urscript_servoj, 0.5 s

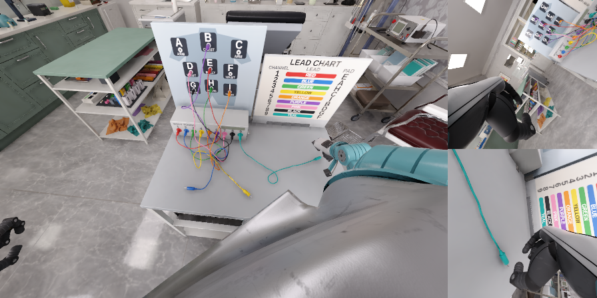R joints -33 19 50 112 26 -50 -27, 207 -637 50, -11 -52 -85, 98 -20 0, 13, tips 17 28 107, 17 67 107, 6 44 74. L joints -9 21 29 128 63 -61 -45, 429 338 182, 55 -6 -83, -71 50 -50, 13, tips 18 -27 107, 17 -67 108, 7 -43 74. Torso joints 349. Base. Head -33 52. Camera 117 -41 598, 51 -34 -79, -55 -84 0
servoj([-0.5684, 0.3373, 0.8641, 1.9596, 0.4587, -0.8659, -0.4783]) # right
rq_move(221) # right
set_thumb([0.017, 0.028, 0.107]) # right
set_index([0.017, 0.067, 0.107]) # right
set_middle([0.006, 0.044, 0.074]) # right
servoj([-0.1548, 0.3580, 0.5074, 2.2340, 1.1048, -1.0600, -0.7929]) # left
rq_move(222) # left
set_thumb([0.018, -0.027, 0.107]) # left
set_index([0.017, -0.067, 0.108]) # left
set_middle([0.007, -0.043, 0.074]) # left
set_torso([0.349])
set_base([0.000, 0.000, 0.0000])
set_head([-0.5809, 0.9079])

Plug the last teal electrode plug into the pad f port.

servoj([-0.5121, 0.3224, 0.7883, 1.7954, 0.4182, -0.7316, -0.5127]) # right
set_index([0.018, 0.067, 0.107]) # right
set_middle([0.006, 0.044, 0.073]) # right
set_base([0.000, 0.000, -0.0001])
set_head([-0.5792, 0.9079])
